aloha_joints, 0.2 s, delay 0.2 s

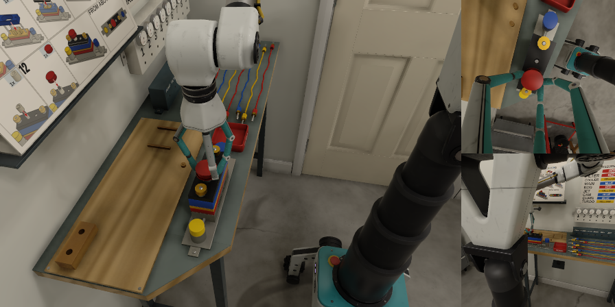R joints 91 11 -109 105 89 -71 -76, 467 95 126, -4 1 -100, -98 18 4, 29, tips 0 -40 200, 6 10 200, -6 10 200. Torso joints 503. Base. Camera 317 540 663, 16 -68 -72, -98 -21 -3
[1.597, 0.194, -1.901, 1.837, 1.547, -1.244, -1.322, 0.17, 0.000, -0.040, 0.200, 0.006, 0.010, 0.200, -0.006, 0.010, 0.200, 0.503, 0.000, 0.000, 0.000]

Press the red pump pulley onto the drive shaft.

[1.584, 0.190, -1.905, 1.824, 1.554, -1.242, -1.334, 0.07, 0.000, -0.020, 0.197, 0.002, -0.014, 0.195, -0.003, -0.015, 0.195, 0.503, 0.000, 0.000, 0.000]
